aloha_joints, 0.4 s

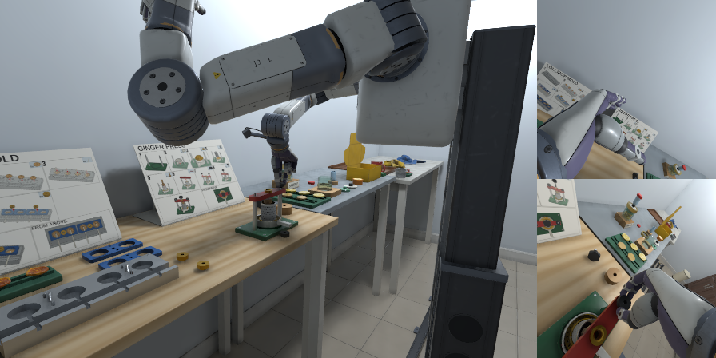R joints 86 32 -115 116 -111 104 -8, 425 -200 148, 0 0 -100, 11 -99 0, 22, tips 16 29 124, 24 65 125, 6 67 124, -10 42 56, -22 42 51. L joints 62 35 -13 117 63 -85 96, 553 138 605, 24 -91 -34, -95 -29 9, 96, tips 15 12 123, 21 -106 124, 4 -106 125, -13 -107 122, -28 -104 102. Torso joints 836. Base. Camera 2 779 368, 42 -89 -19, -90 -43 1
[1.090, 0.614, -0.233, 2.041, 1.103, -1.487, 1.683, 1.00, 0.015, 0.012, 0.123, 0.021, -0.106, 0.124, 0.004, -0.106, 0.125, -0.013, -0.107, 0.122, -0.028, -0.104, 0.102, 1.506, 0.563, -2.000, 2.027, -1.936, 1.822, -0.143, 0.23, 0.016, 0.029, 0.124, 0.024, 0.065, 0.125, 0.006, 0.067, 0.124, -0.010, 0.042, 0.056, -0.022, 0.042, 0.051, 0.836, 0.000, 0.000, 0.000]

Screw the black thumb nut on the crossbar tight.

[1.088, 0.616, -0.230, 2.045, 1.105, -1.487, 1.683, 1.00, 0.015, 0.012, 0.123, 0.021, -0.106, 0.124, 0.004, -0.106, 0.125, -0.013, -0.107, 0.122, -0.028, -0.104, 0.102, 1.528, 0.535, -1.981, 1.726, -1.407, 1.744, 0.415, 0.07, 0.018, 0.047, 0.119, 0.023, 0.054, 0.122, 0.006, 0.060, 0.122, -0.010, 0.043, 0.056, -0.021, 0.041, 0.051, 0.836, 0.000, 0.000, 0.000]
